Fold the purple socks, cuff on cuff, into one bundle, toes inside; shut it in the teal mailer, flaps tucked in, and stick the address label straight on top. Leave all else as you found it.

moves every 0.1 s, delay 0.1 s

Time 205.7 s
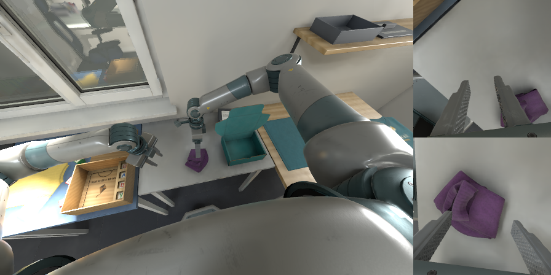C556 R487671343498598481496519598098e564566356 L441654320506598516537483591040e357585279 E485556

R497513496497521499495
R498520497499512500500
R500525498500505500495
R500526499500501500500
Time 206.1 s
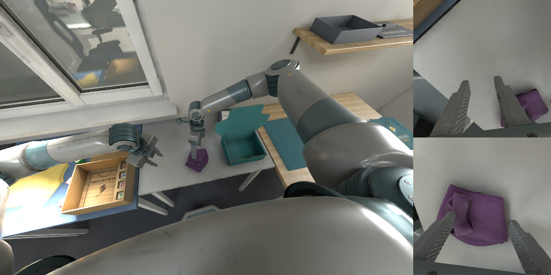C556 R485676342494597478524523594088e565570355 L441654320506598516537483591040e357585279 E485556

R500524499500500500495
R500515496
R499506491500500500495
R498502486
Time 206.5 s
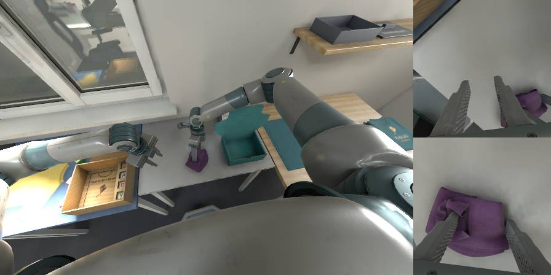C556 R485683341494597478525522594078e563576354 L441654320506598516537483591040e357585279 E485556

R497500483500500500495
R497498482
R497497482
R497496483
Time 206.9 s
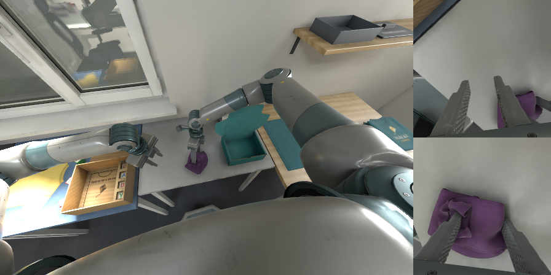C556 R484683337494598479526522594068e562576354 L441654320506599516537483591040e357585279 E485556

R497496484500500500522
R497496486
R497497487500500500540
R498497490
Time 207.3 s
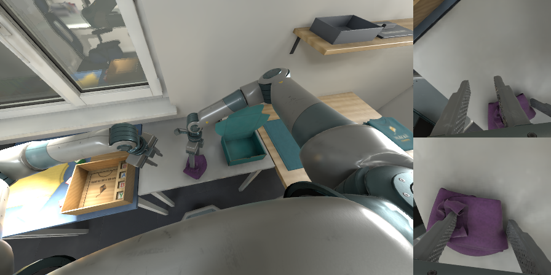C556 R483682331494598479526522594090e561576354 L441654320506598516537483591040e357585279 E485556

R500495493500500500505
R500486497e500490502
R501475498e502482504
R501470499
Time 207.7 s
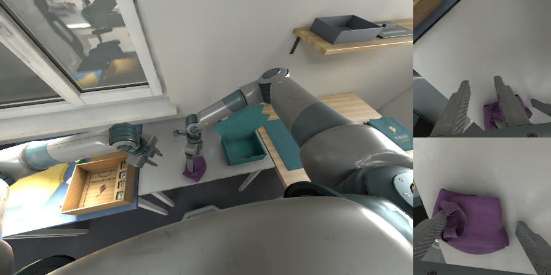C556 R482681329494598479526522594113e560576354 L441654320506598516537483591040e357585279 E485556

R501473499500499500500
R501481500501494501500
R502489501501487501500
R503494501503479502500
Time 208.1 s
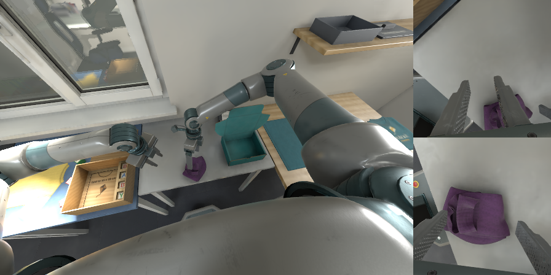C556 R482672329494598479524522595113e561569355 L441654320506598516537483591040e357585279 E485556

R504495502504472502503
R505494503506464503500
R506493504506457503504e489483503
R507492505507452504500
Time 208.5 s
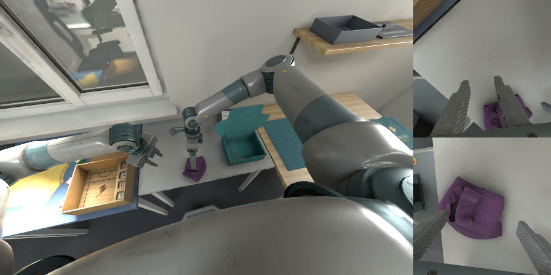C556 R483670330498598482492517598116e560566356 L441654320506598516537483591040e357585278 E485556

R506491505508449504503
R506491505508451504500
R505492505507455503500
R505493504506462502500
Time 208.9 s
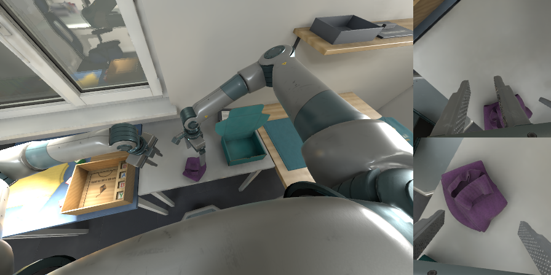C556 R485667332501600492436507577121e557560357 L441654320506598516537483591040e357585279 E485556

R503494503505468502504e497487501
R502495502503477502500e496489500
R502497501502484501500e497493500
hold
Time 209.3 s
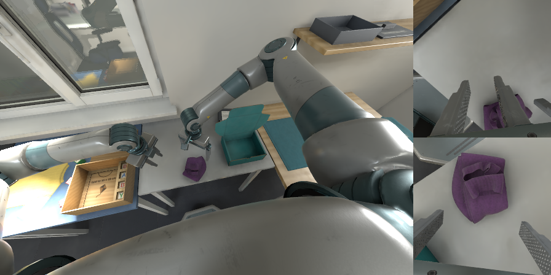C556 R486665333500600499410501544125e556555357 L441655320506599516537483591040e357586278 E485556

R501499499501496500500
hold
hold
hold
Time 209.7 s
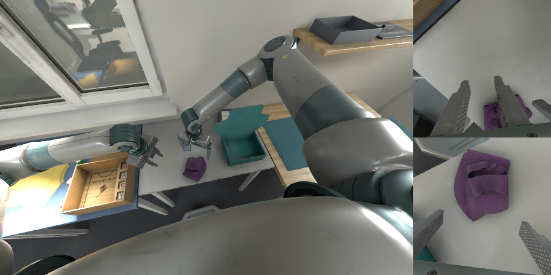C556 R486665333500600500407500537125e555555357 L441655320506599516537483591040e357586278 E485556

R501500499498506499500
R500502498496513498491
R500504497494521497500
R499505496492528496480
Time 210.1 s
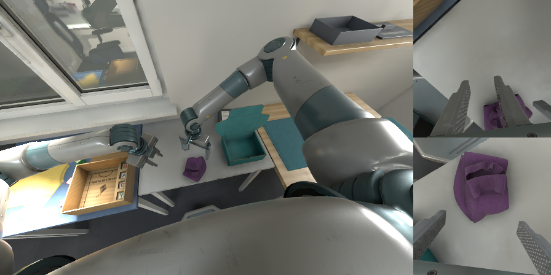C556 R486666333502600497411503546116e555555357 L441655320506598516537483591040e357586279 E485556

R498506495489535494500
R497506495487541493474e501518498
R496507494486544492500e502519498
R496507494486546492474e506518498
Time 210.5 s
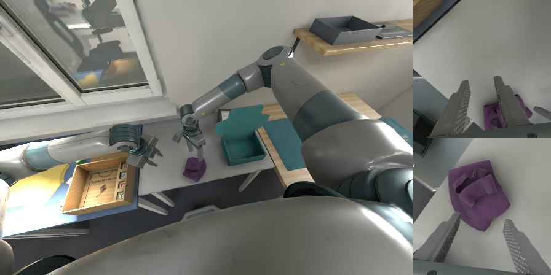C556 R485668332505598482440517578071e556561357 L441655320506598516537483591040e358586278 E485556

R495507494487545492500
R495506495488542493477
R496505496489536494500
R496507496491529495487
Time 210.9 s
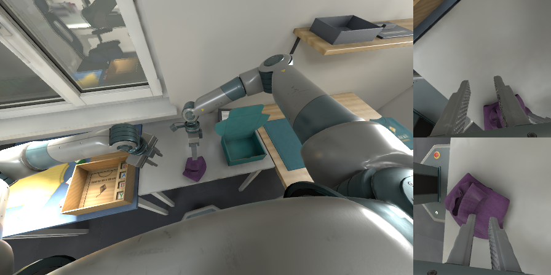C556 R483670330499593464490535593022e558566356 L441654320506598516537483591040e357585278 E485556

R497514497494520497500
R499523496497511498500
R500529497499505499500
R500530497
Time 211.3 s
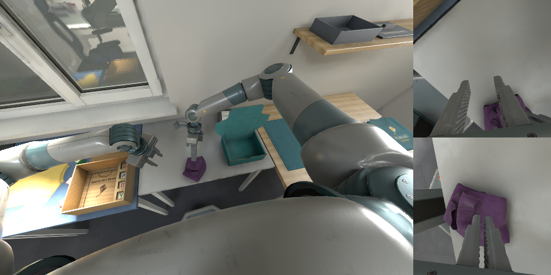C556 R482676329494591458514542590007e561572355 L441654320506598516537483591040e357585279 E485556

R500525498
R501519498500500501503
R501511498500500501497
R502509499501500500497
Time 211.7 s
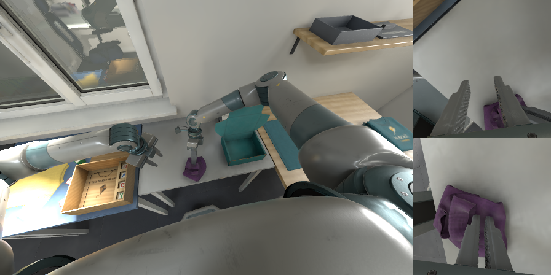C556 R482683329493590458514543589003e559579354 L441654320506598516537483591040e357586279 E485556

R501506498500500500507
hold
hold
hold
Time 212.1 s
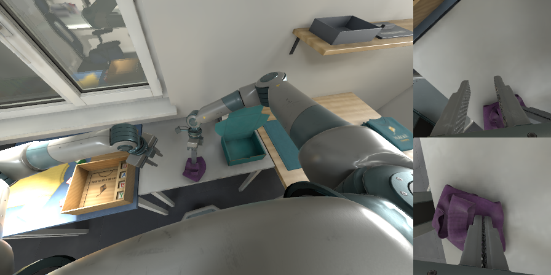C556 R482684329493590458514543589003e559579354 L440655320506598516537483591040e357586279 E485556

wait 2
R501505497
R501503495501500500511
R500502493
R501503493501499500512
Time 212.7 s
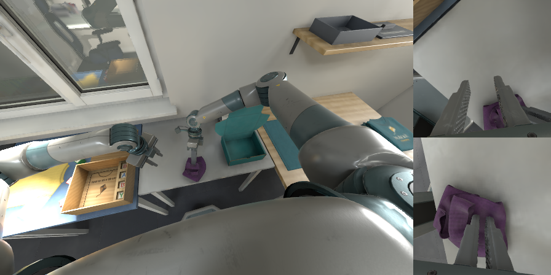C556 R481683328493590458515543589013e559579354 L440655320506598516537483591040e357586279 E485556

R501503493502499499500
R501504494504500499509
R500504492505500499500e492493502
R501505493505500499508e493495501
